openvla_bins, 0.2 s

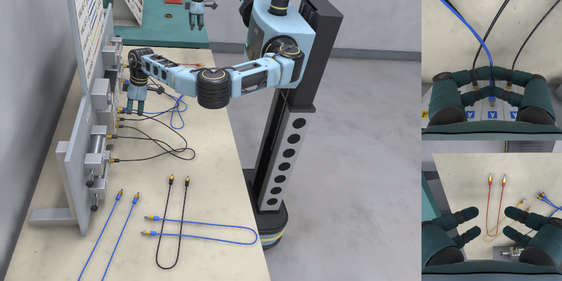R -72 -513 1590, -10 76 65, 12 65 -75, 35, tips 19 -26 110, 19 26 110, -19 26 110, -19 -26 110. L -277 -99 1243, -25 74 62, 12 66 -74, 0, tips 19 5 109, 19 -7 110, -19 -6 109, -19 5 109. Base. Camera 842, 11 -75 -65

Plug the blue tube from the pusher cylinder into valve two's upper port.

128 128 128 128 128 128 81 128 128 128 128 128 128 128 128 128 128 128 128 126 129 127 128 128 128 0 128 128 128 128 128 128 128 128 128 128 128 128 128 128 128
